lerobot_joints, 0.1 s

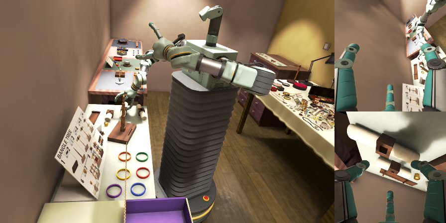R joints 33 65 -69 123 50 -96 39, 406 -390 119, 42 -30 -86, 56 83 -1, 103, tips 0 -60 146, 51 30 146, -52 30 147. L joints 120 61 -106 106 -9 55 154, 445 119 668, 1 -100 -7, -92 2 -40, 142, tips 0 82 147, 71 -41 147, -71 -41 147. Torso joints 479. Base. Camera 852 984 890, -45 -74 -49, -88 46 11
{"right_j1.pos": 32.5, "right_j2.pos": 64.6, "right_j3.pos": -69.5, "right_j4.pos": 123.4, "right_j5.pos": 50.2, "right_j6.pos": -96.4, "right_j7.pos": 39.0, "right_grip.pos": 73, "right_thumb_x.pos": 0.0, "right_thumb_y.pos": -59.8, "right_thumb_z.pos": 146.4, "right_index_x.pos": 51.4, "right_index_y.pos": 29.9, "right_index_z.pos": 146.4, "right_middle_x.pos": -51.8, "right_middle_y.pos": 30.0, "right_middle_z.pos": 146.8, "left_j1.pos": 120.2, "left_j2.pos": 61.3, "left_j3.pos": -106.4, "left_j4.pos": 105.8, "left_j5.pos": -9.4, "left_j6.pos": 54.8, "left_j7.pos": 154.0, "left_grip.pos": 100, "left_thumb_x.pos": 0.0, "left_thumb_y.pos": 82.0, "left_thumb_z.pos": 146.6, "left_index_x.pos": 71.1, "left_index_y.pos": -41.0, "left_index_z.pos": 146.5, "left_middle_x.pos": -71.1, "left_middle_y.pos": -41.0, "left_middle_z.pos": 146.5, "t1.pos": 479.3, "forward.pos": 0.0, "left.pos": 0.0, "turn_left.pos": 0.0}

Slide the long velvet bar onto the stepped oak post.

{"right_j1.pos": 34.0, "right_j2.pos": 61.4, "right_j3.pos": -66.1, "right_j4.pos": 119.5, "right_j5.pos": 61.8, "right_j6.pos": -105.6, "right_j7.pos": 54.2, "right_grip.pos": 73, "right_thumb_x.pos": 0.0, "right_thumb_y.pos": -60.0, "right_thumb_z.pos": 146.3, "right_index_x.pos": 51.6, "right_index_y.pos": 30.2, "right_index_z.pos": 146.4, "right_middle_x.pos": -51.8, "right_middle_y.pos": 30.0, "right_middle_z.pos": 146.4, "left_j1.pos": 120.2, "left_j2.pos": 61.3, "left_j3.pos": -106.4, "left_j4.pos": 105.8, "left_j5.pos": -9.4, "left_j6.pos": 54.8, "left_j7.pos": 154.0, "left_grip.pos": 100, "left_thumb_x.pos": 0.0, "left_thumb_y.pos": 82.0, "left_thumb_z.pos": 146.6, "left_index_x.pos": 71.1, "left_index_y.pos": -41.1, "left_index_z.pos": 146.5, "left_middle_x.pos": -71.1, "left_middle_y.pos": -41.0, "left_middle_z.pos": 146.5, "t1.pos": 479.3, "forward.pos": 0.0, "left.pos": 0.0, "turn_left.pos": 0.0}
